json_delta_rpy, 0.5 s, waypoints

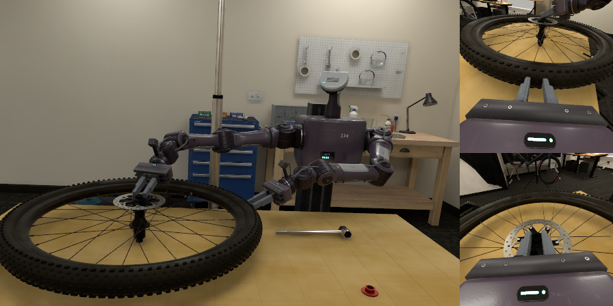R 643 -764 152, 88 -25 -40, -27 -96 1, 21. L 528 -408 89, 34 -86 -37, -93 -37 0, 25. Camera 1668 -570 491, -98 6 -20, 5 100 5

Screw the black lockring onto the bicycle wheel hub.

{"right": {"position": {"x": 3.7, "y": 5.5, "z": -0.5}, "rotation": {"roll": 0.3, "pitch": -0.4, "yaw": -42.2}, "grip": 0.00}, "left": {"position": {"x": 1.0, "y": -0.7, "z": -0.9}, "rotation": {"roll": 0.0, "pitch": 0.0, "yaw": 0.1}}}
